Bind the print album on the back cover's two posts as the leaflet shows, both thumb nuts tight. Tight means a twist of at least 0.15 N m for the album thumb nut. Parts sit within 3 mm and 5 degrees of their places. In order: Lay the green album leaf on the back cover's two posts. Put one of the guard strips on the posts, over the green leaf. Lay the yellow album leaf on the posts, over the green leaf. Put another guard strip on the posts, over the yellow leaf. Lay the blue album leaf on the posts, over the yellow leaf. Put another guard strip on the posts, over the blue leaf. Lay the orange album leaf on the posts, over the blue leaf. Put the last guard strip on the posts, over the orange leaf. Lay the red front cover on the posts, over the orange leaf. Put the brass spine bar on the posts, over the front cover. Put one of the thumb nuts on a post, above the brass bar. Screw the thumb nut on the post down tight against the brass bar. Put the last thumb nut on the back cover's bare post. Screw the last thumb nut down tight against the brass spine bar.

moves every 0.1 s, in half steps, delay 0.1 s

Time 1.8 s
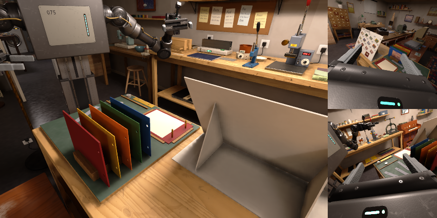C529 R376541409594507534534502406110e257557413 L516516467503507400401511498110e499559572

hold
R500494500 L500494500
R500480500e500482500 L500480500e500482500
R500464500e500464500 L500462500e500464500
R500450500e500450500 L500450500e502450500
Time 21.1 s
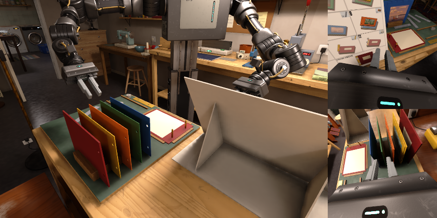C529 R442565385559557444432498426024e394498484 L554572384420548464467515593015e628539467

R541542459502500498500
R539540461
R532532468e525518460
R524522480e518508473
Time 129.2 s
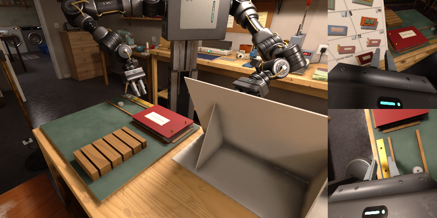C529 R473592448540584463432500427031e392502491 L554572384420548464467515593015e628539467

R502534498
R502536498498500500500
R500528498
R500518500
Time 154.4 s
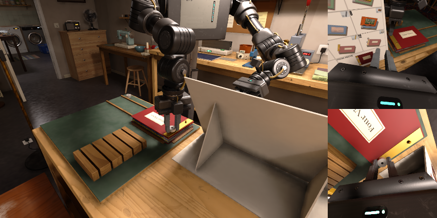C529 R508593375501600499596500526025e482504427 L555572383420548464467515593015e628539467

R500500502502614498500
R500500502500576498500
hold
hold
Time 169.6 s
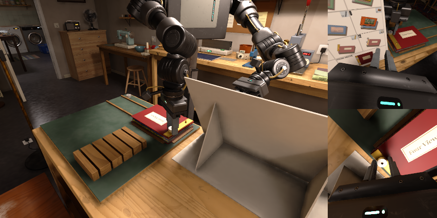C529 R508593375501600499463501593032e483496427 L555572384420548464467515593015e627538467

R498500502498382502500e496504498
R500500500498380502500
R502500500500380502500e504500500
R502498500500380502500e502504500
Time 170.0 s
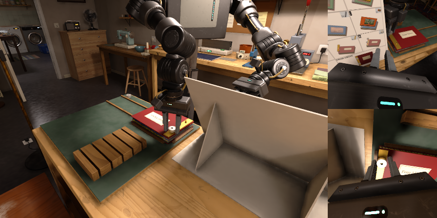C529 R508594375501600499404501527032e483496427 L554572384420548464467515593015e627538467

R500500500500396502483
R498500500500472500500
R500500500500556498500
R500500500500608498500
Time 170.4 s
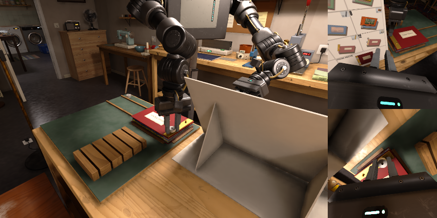C529 R508594375501600499406500467025e483496427 L555572383420548464467515593015e627538467

R500500500500620498500
R500500500500620498500
R500500500500620498500
R500500500500620498500
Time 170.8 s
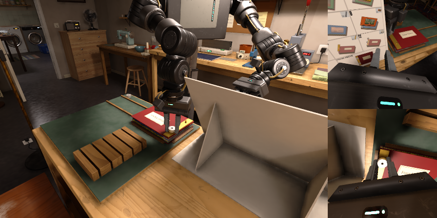C529 R508594375500600499409501541024e483501427 L555572383420548464467515593015e627538467

R500500500500620498500
R500500500500620496500e498510500
R500500500500620496500
R500500500500618498500e496498502
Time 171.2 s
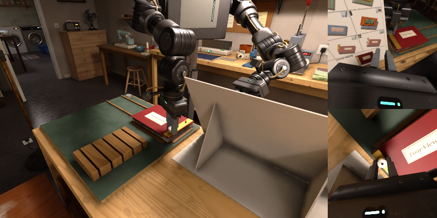C529 R508594375500600499459501591024e483504427 L555572383420548464467515593015e627538467

R500500500500618498500
R500500500502620498500e502498500
R500500500502622498500
R500500500502620498500e502496500
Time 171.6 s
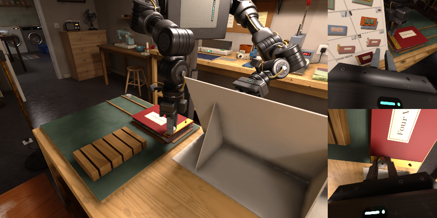C529 R508594375501600499538501593024e483505428 L554572384420548464467515593015e627538467

R500500500500620498500
R500500500500620498500e496496498
R500500500500620498500
R500500500500620498500
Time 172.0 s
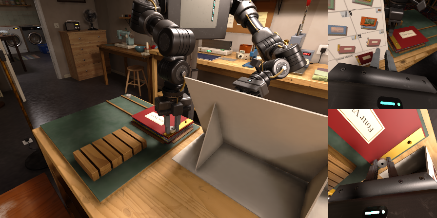C529 R508594375500600499597500525024e483505428 L555572384420548464467515593015e627538467

R500500500500612498500
R500500500500574496500e496506500
hold
R500500500500506498500
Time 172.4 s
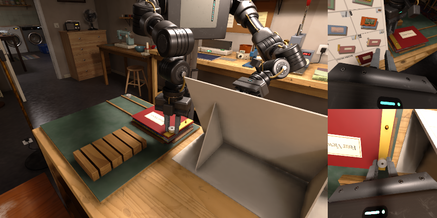C529 R508594375500600499590500456024e484507428 L555572383420548464467515593015e627538467

hold
hold
hold
R500500500500456500510
R500500500500410500507
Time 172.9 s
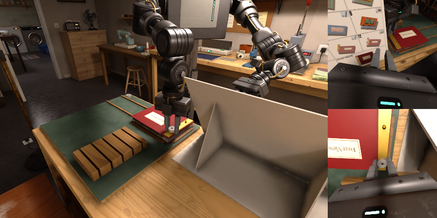C529 R508594375501600499588499453024e484506428 L555572384420548464467515593015e627538467

R500500500498382500500
R500498500498380502500e490476495
R500500500498380502500
R500498500500380502500
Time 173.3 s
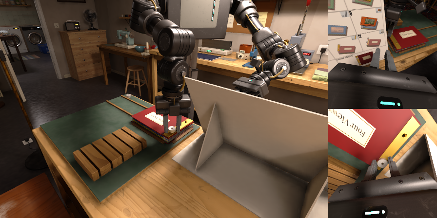C529 R508594375501600499598499521031e483504427 L555572383420548464467515593015e627538467

R500500500500380502500
R500500500500380502500
R500500502500380502500
R500498500498380500500
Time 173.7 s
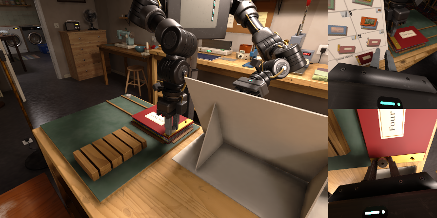C529 R508594375501600499552500586031e483500427 L555572383420548464467515593015e627538467

R500500500498380500500
R498500500498380502500e498488500
R500500502500380502500e502500502
R500500500500380502500e502504502
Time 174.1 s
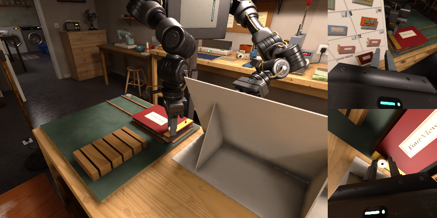C529 R508594375501600499473501596031e483496427 L555572384420548464467515593015e627538467

R500500500500382502500e502502502
R500500500498382502500e498500500
R500498500498380500500e496500498
R500500500500380500500e500500502
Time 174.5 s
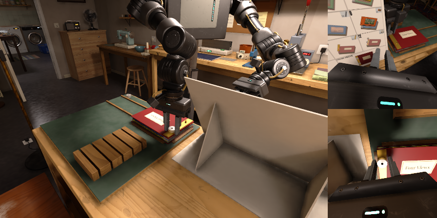C529 R508594375500600499416501555031e483496427 L555572383420548464467515593015e627538467

R500500500500380502500e502500502
R500500500498388502500e498500498
R500498500498424500500
R500500500500466500500
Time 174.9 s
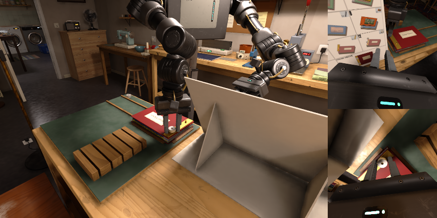C529 R508594375501600499405500468031e483496427 L555572384420548464467515593015e627539467

hold
R500500500500500500484
R500500502500502500500
hold
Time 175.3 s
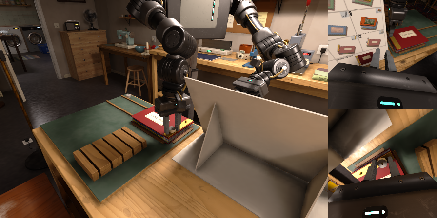C529 R508594375501600499411500454031e483496427 L554572384420548464467515593015e627538467

hold
hold
hold
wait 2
R500498500500546500500
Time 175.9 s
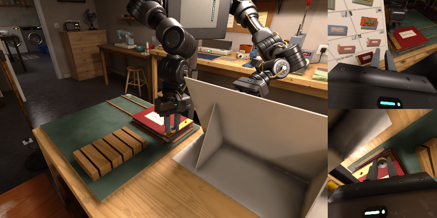C529 R508594375501600499411500455025e483496427 L555572383420548464467515593015e627538467

R500498500500590498500
R500498500500616498500
R500498500500620498500
R500498500500620498500
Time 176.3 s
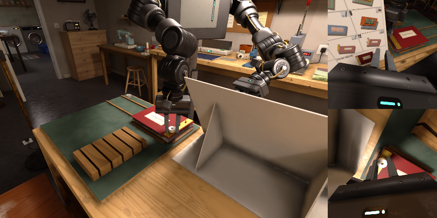C529 R508594375500600499400500501025e483499427 L555572383420548464467515593015e627538467

R500498500500620498500
R500498500500620496500
R500498500500620496500
R500498500500620496500e498506500
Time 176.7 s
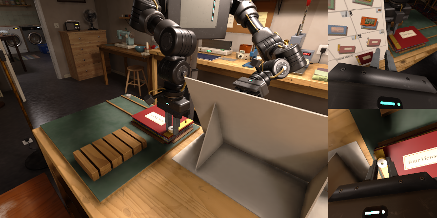C529 R508594375500600499433501574025e483504427 L555572383420548464467515593015e627538467

R500498500500620498500
R500498500500620498500e498498498
R500498500500620498500e498498498
R500498500500620498500
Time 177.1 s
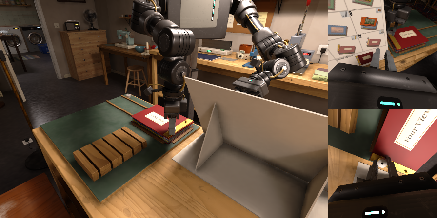C529 R508594375501600499518501598025e483505428 L555572384420548464467515593015e627538467

R500498500500620498500e498498498
R500498500502622498500
R500498500502622498500e502494500
R500498500500622498500
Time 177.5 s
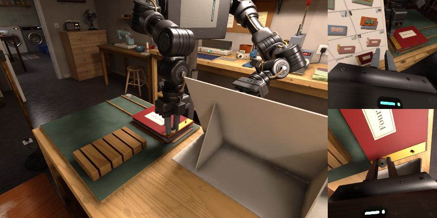C529 R508594375501600499585500553025e483505428 L554572384420548464467515593015e627538467

R498498502500620500500e494498500
R500498502500622498500
R500498502502614498500
R500498502502576498500
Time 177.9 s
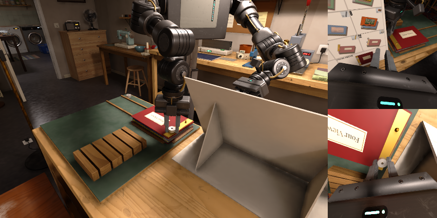C529 R508594375500600499597499476024e483505428 L555572383420548464467515593015e627538467

R500498502500534498500
hold
hold
R500498500500502500500
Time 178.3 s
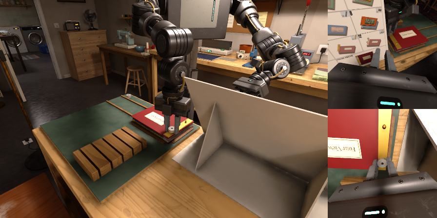C529 R508594375501600499589499454024e483507428 L555572383420548464467515593015e627538467

hold
hold
hold
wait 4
R500496500500458500510
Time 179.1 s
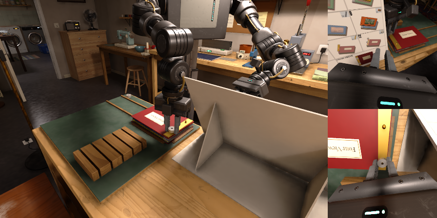C529 R508594375501600499588499453024e484507428 L554572384420548464467515593015e627538467

R500496500500414500507
R500496502500390502500
R500498502498388502500
R500500502498386502500e490480497
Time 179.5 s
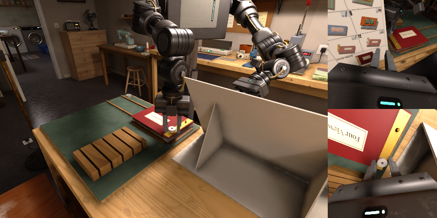C529 R508593375501600499600499497034e484505428 L555572383420548464467515593015e627538467

R500500500500386500500
R500500500500386500500
R502500500500388502500
R500498500498388502500e498472496
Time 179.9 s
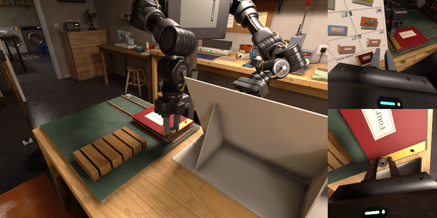C529 R508594375501600499573500568031e483502427 L554572383420548464467515593015e627538467

R502498502498394502500
R498500502500430500500
R500500500500470500500
hold
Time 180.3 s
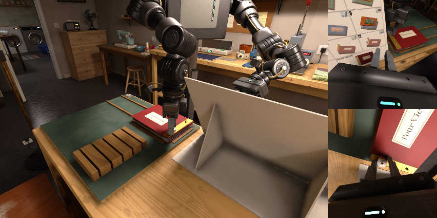C529 R508593375501600499515501599031e483497427 L555572384420548464467515593015e627538467

R500500500500500500484
hold
hold
hold
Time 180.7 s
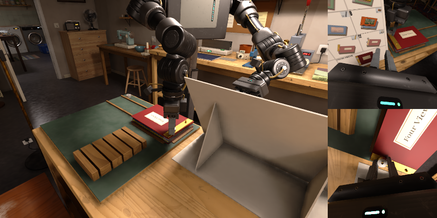C529 R508593375501600499512501599025e483497427 L555572384420548464467515593015e627538467

hold
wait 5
R498500500500516500500
R498500500500536500500
R500500500500566500500
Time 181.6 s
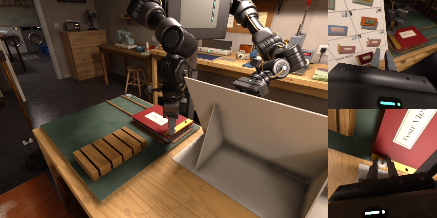C529 R508593375501600499515501599025e483497427 L555572384420548464467515593015e627538467

R500500500500588500500
R500500500500604498500
R500500500500602498500
R500500500500580498500
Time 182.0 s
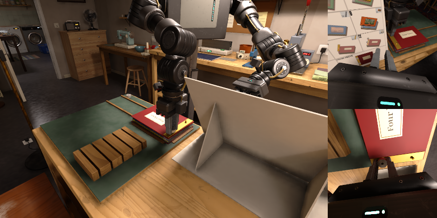C529 R508594375501600499570500572024e482501427 L555572384420548464467515593015e627538467

R500500500500556500500
R500500498500540500500
R500500498500538500500
R500500500500538500500
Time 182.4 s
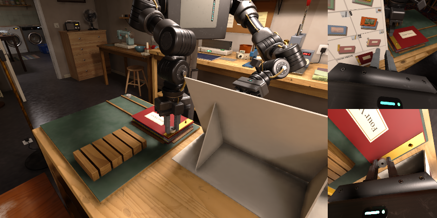C529 R508594375501600499591500541025e483503427 L555572384420548464467515593015e627538467

R500500500500540498500
R500500500500562498500
R500500500500586498500
R500500500502602500500e506508504
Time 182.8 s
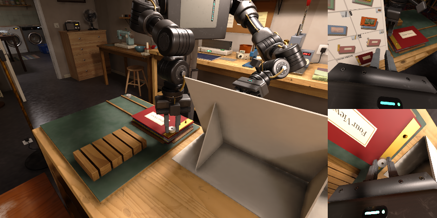C529 R508593375501600499600499507025e483505428 L555572384420548464467515593015e627538467

R500500502502600498500
R500500500500566498500
R500500500500528500500
hold
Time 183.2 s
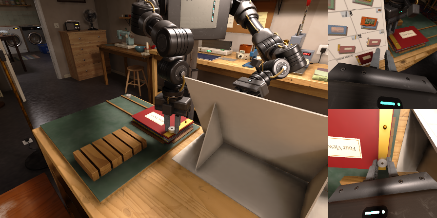C529 R508594375501600499590499456025e483506428 L555572383420548464467515593015e627539467

R500500500500502500500
hold
hold
R500500500500462500510
R500500500500420500507
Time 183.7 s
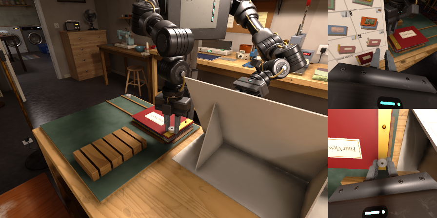C529 R508594375501600499589499454024e483507428 L555572384420548464467515593015e627539467

R500500500498396500500e494476496
R500500500498394502500
R500500502498392502500
R500502502500400502500
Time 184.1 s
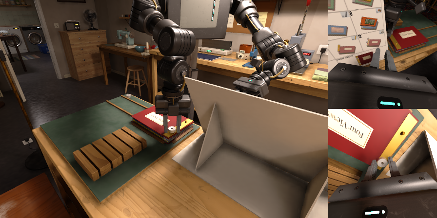C529 R508594375501600499600499504031e483503427 L555572383420548464467515593015e627538467

R500500500500434500500
hold
hold
R498498502500500500484
